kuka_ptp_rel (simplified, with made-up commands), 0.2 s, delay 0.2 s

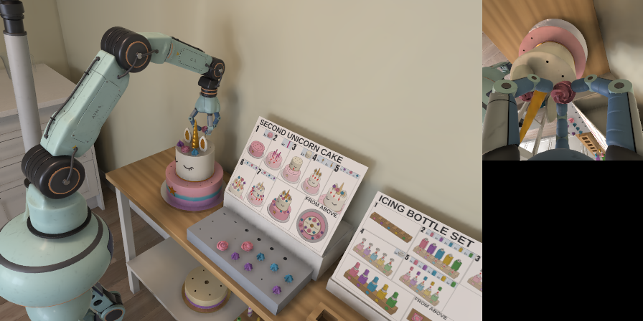R joints -23 31 80 -2 69 62, 506 213 210, -6 -3 -100, 79 -61 -3, 31, tips 0 -25 132, 21 11 132, -20 10 132. Torso joints 312. Base. Camera 62 -872 845, 41 73 -54, 89 -44 8

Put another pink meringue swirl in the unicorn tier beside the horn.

PTP_REL {A1 -0.01, A2 0.07, A3 -0.09, A4 -0.01, A5 0.04, A6 0.01}
GRIP(16.5)
